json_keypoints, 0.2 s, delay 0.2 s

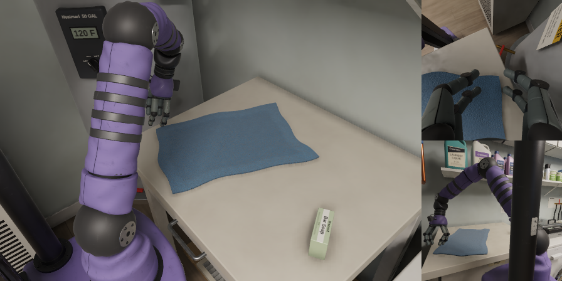R 365 374 966, -32 13 -94, 38 93 0, 42, tips 18 -29 146, 18 29 147, -18 29 147, -18 -29 147. Camera 18 -472 1582, 42 65 -63, 80 -60 -9
{"arm": {"points": [403.0, 357.7, 1078.5, 353.1, 344.7, 965.7, 376.6, 402.3, 965.9], "thumb": [18.4, -29.1, 146.5], "index": [18.4, 29.1, 146.5], "middle": [-18.4, 29.1, 146.5], "ring": [-18.4, -28.7, 147.0]}}

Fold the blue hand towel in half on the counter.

{"arm": {"points": [407.0, 360.0, 1047.6, 356.8, 343.9, 935.4, 379.9, 401.9, 934.1], "thumb": [18.4, -28.6, 146.8], "index": [18.4, 29.3, 147.1], "middle": [-18.4, 29.3, 147.1], "ring": [-18.4, -29.1, 147.2]}}
